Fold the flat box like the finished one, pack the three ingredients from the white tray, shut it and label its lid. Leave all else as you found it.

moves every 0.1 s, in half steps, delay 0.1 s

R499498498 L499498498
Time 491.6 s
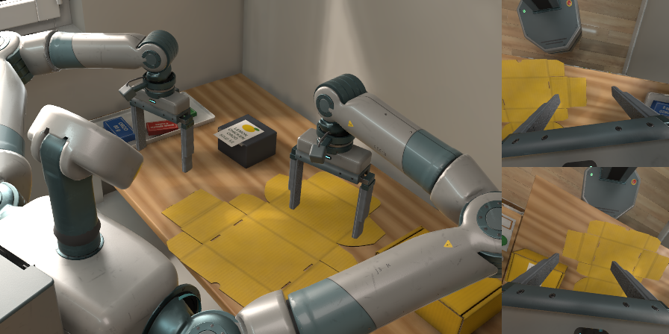C536 R548707495500600500418500558128e597655428 L463720561500600500419500558128e379666572

hold
L503500501502502499500
L509502504504504495500
L518502508507506491500
L528504511508508486500e500504500
L536504518510512482500e500504500
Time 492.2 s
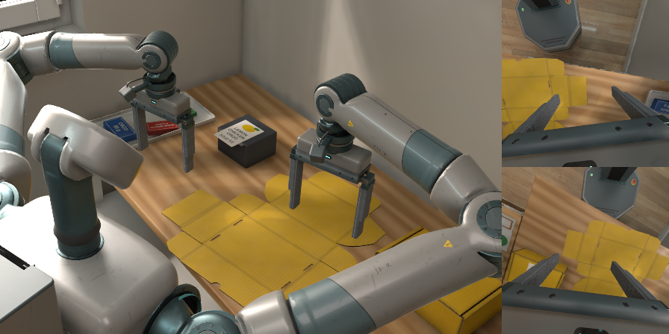C536 R548707495500600500418500558128e597655428 L464721562502600501420501559128e379666572

L544506523513516478500e493504500
L553504527516520476500e496504500
L561502532521522473500e496504500
L569496534524526470500e496508500
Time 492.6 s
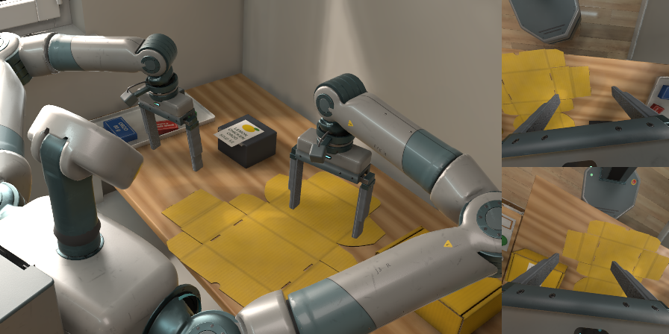C536 R548707496500600500418500558128e597655428 L471722565513599507425505566128e378667572

L577490536529530467500e494510501
L583484534532536465500e489512502
L587476532538540461500e491512501
L591466528541546459500e486512499
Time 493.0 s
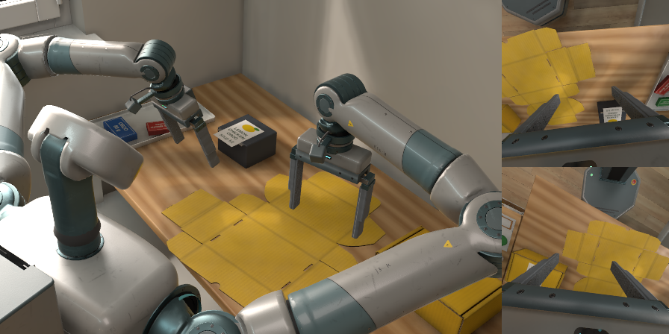C536 R548707495500600500418500558128e597655428 L483721571532593518438506578128e378668572

L594456521547550458500e486514499
L595446511552554458500e490514499
L595434499559558458500e488514500
L592426483563562458500e484514500
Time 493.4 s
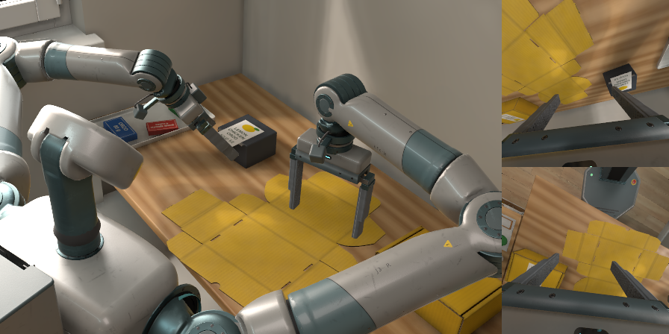C536 R548707495500600500418500558128e597655428 L498715576557578527461497592128e376669572

L585418463568566457500e486514499
L576412443572570457500e483516499
L565408422577572457500e486520499
L552410399581574457500e486518499
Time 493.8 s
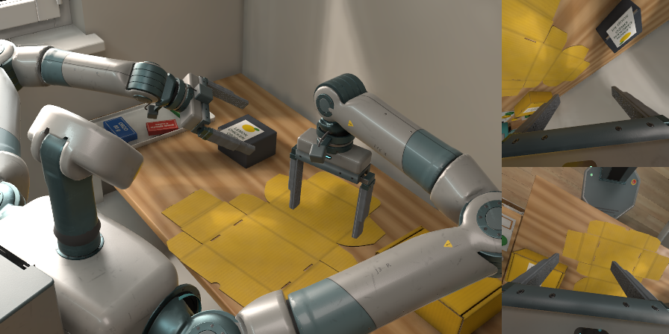C536 R548707495500600500418500558128e597655428 L512703572582552525492467594128e374671571

L539412377584576457500e488516500
L522416357586578456500e488514500
L506422341587578455500e496512500
L489432325589580454500e501508502
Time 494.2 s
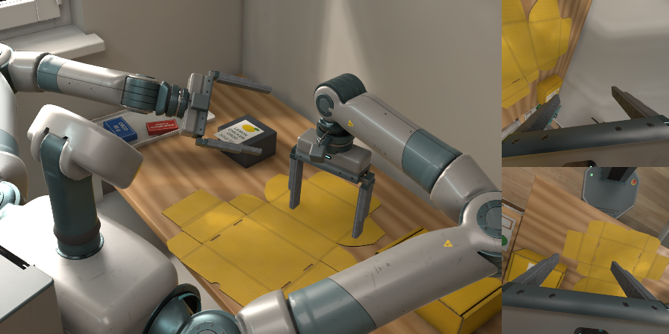C536 R548707495500600500418500558128e597655428 L520689554597523504514427567128e371673571

L474444315591582453500
L458460311591584453500
L444478315589584454500e526496505
L433500324588584457500e533496508
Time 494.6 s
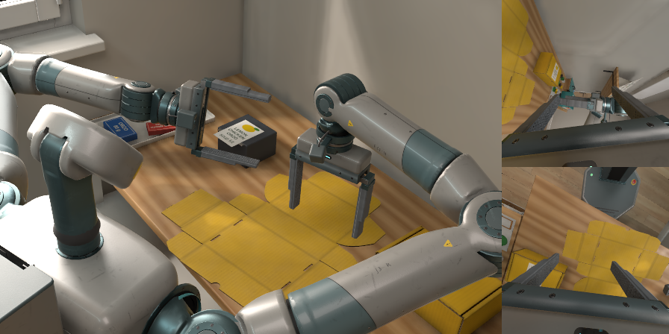C536 R548707495500600500418500558128e597655428 L517679526594505466511402516128e372673571

L422526341589584461500e540494509
L417548363589582466500e543488509
L414568390588580469500e549484508
L416584422587578474500e555480507
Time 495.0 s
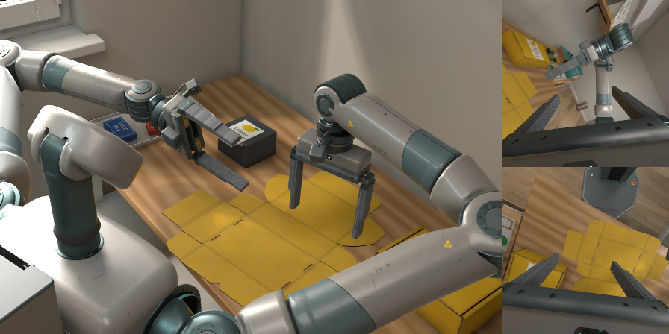C536 R548707495500600500418500558128e597655428 L505681499571512431484407467128e377671572

L420598452587574479500e552478506
L427604483586570484500e554478505
L435606513584564489500e551478504
L444602538582558493500e550478503
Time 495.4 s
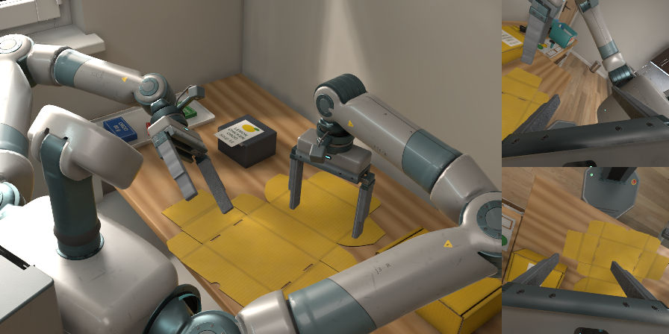C536 R548707495500600500418500558128e597655428 L492696489542542420452435441128e384668573

L452594561581552496500e547478500
L461584579578548498500e544478500
L471570592574542500500e543478498
L479556598571538502500e541480499
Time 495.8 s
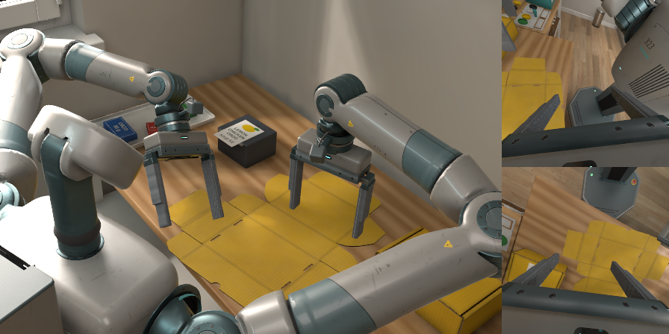C536 R548707495500600500418500558128e597655428 L484712497522574437430466437128e391664573

L485542600567532502500e538482498
L491530598560528504500e536484497
L493518595556522504500e533484497
L496508588550518505500e530486496
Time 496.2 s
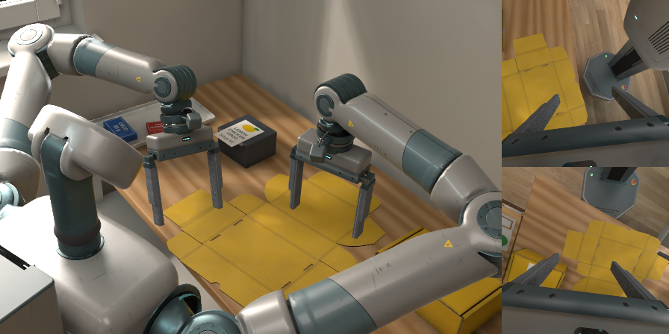C536 R548707495500600500418500558128e597655428 L481720513511593465418489443128e397661573

L500500582545514506500e527488498
L501496572540512504500e524490497
L501492560534510503500e520492498
L499492549527508503500e515494498
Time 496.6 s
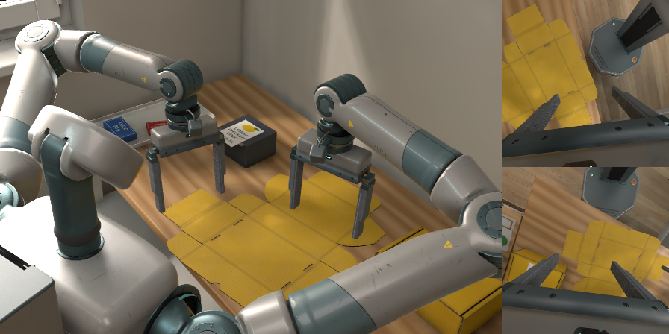C536 R548707495500600500418500558128e597655428 L481722527506599490413500450128e401659572

L499492538520506502500e512494497
L501494525514504501500e509498499
L501496513
L499496505504500500500
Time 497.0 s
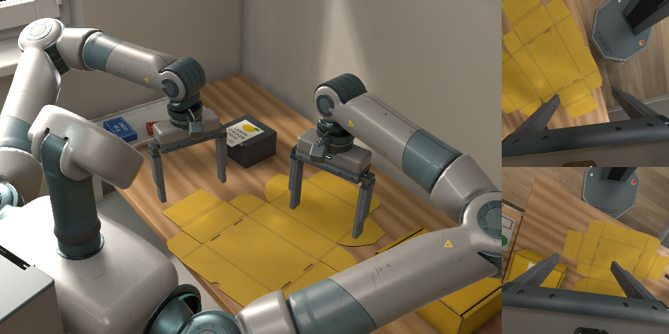C536 R548707495500600500418500558128e597655428 L481721535505600502411505454128e403658572

hold
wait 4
L498498497
hold
hold
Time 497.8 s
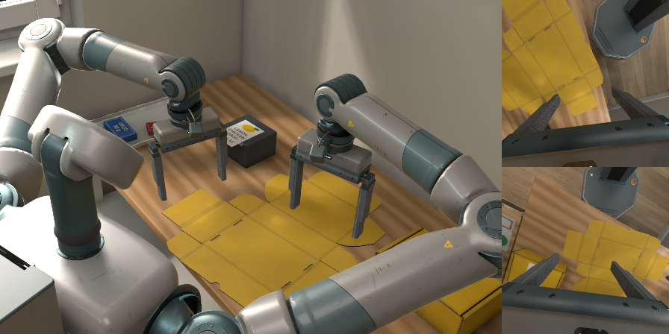C536 R548707495500600500418500558128e597655428 L481720535505600504411506454128e403658572

hold
B499501499
B493506493
B481516481
L495496496 B470526469
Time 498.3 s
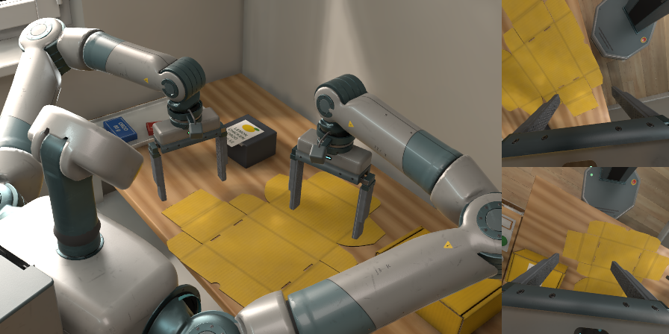C536 R548708495500600499419500558128e596655427 L481720535505600504411506455128e403658572

B463532464
B464531465
B472524473
B486512485
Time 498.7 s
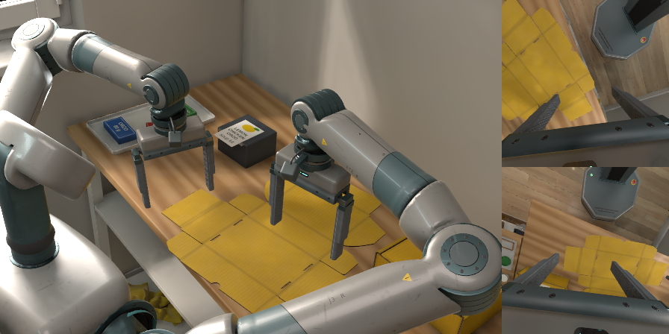C536 R535707479500600500425500566128e578655408 L473720526506600504407507463128e399658571

hold
hold
hold
hold
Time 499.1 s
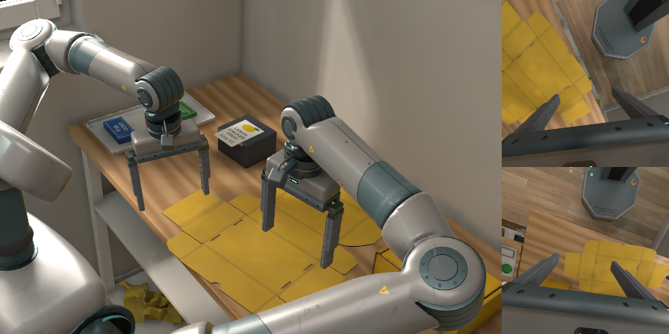C536 R534708477500600499426500568128e573655404 L473721525505600503406506466128e399658571

hold
hold
hold
hold
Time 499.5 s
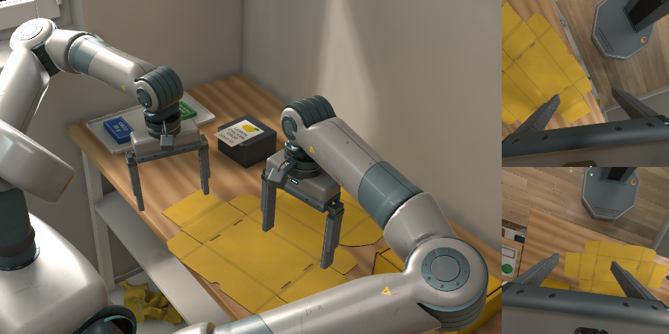C536 R533707476500600500426500568128e573655404 L472720524506600504406507466128e399658571

hold
hold
R496504516500512504495 L513512483500488500472
R495512535499526510489 L532528467501474497460
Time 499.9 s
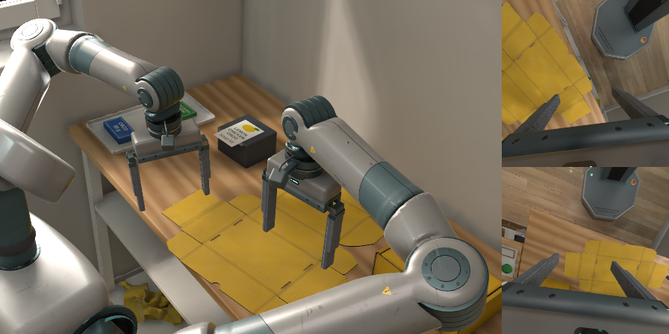C536 R533707476500600500426500568128e573655404 L472720524506600503406506466128e399658571

R493520551499538514500 L550544452501462497460
R494522557500542516494 L558554445501456497460
R492522558500544516500 L560570441501454497464
R492520558500544516495 L559582442501454497492e601524478
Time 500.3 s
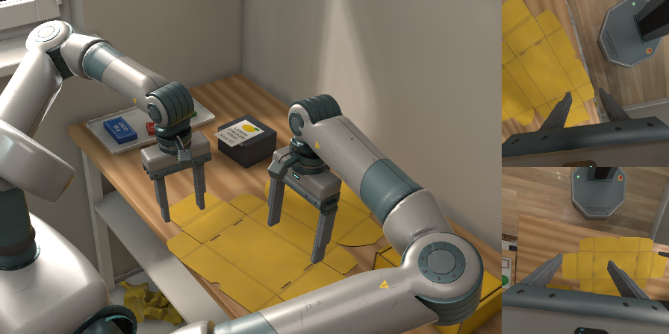C536 R532710483493600499439496579111e573657408 L479726518506600505414507450052e409658569

R490520557500544516500 L551590449501460497500e589536482
R492520558500544516494 L539586460500468496500e571538483
R492520558500544516500 L527572470500478496500
R492520561500544516495e497516530 L517554478499486498500
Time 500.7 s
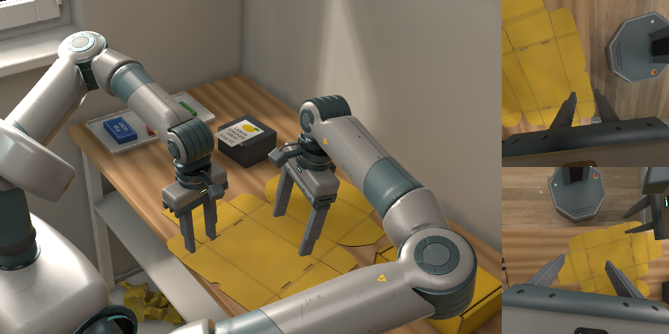C536 R532714493484599502461492592100e573659413 L488740510505600507428508431044e425662565

R491520559500544516500e496512528 L509532488499492498500
R492520558500544516495e497518527 L503516494
R492522558500544516500e497520527
R493524560500544516496
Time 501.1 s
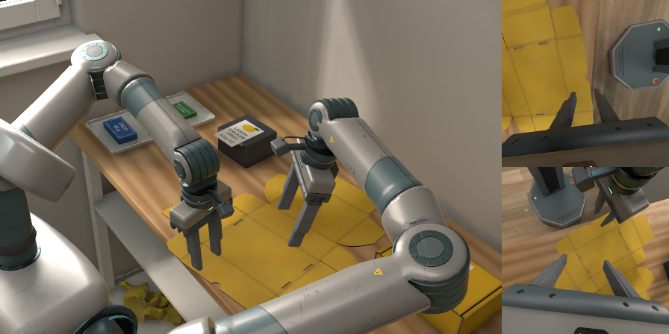C536 R531717503476597506486490598090e572661418 L490747507506600507433509427044e429666564

R495528561500544516500
R493530562500544516496
R493534562500544516500
R493538562500544516500
